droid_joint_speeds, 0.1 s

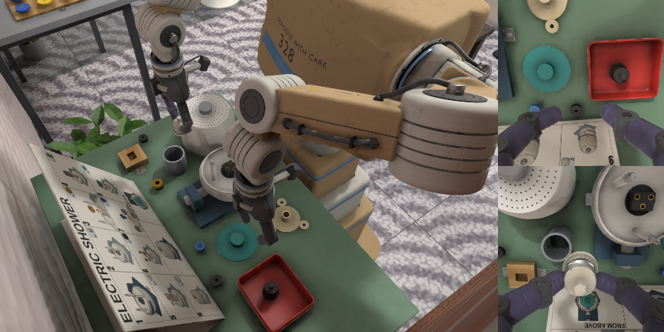R joints 125 6 -109 99 -70 30 94, 366 -91 207, 1 0 -100, 1 100 0, 21, tips 0 -20 145, 0 18 145. L joints 126 24 -116 111 -69 25 84, 370 202 186, 0 0 -100, 0 100 0, 34, tips 0 26 146, 0 -25 146. Torso joints 462. Base. Camera 565 477 831, -33 -49 -80, -83 56 0

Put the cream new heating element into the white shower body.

[0.08, -0.49, 0.35, 0.03, 0.01, 0.08, 0.63, 0.95, 0.000, 0.000, 0.000, 0.000, 0.000, 0.000, 0.02, 0.00, 0.01, 0.00, -0.01, 0.02, 0.00, 0.73, 0.000, 0.000, 0.000, 0.000, 0.000, 0.000, -0.007, 0.000, 0.000, 0.00]
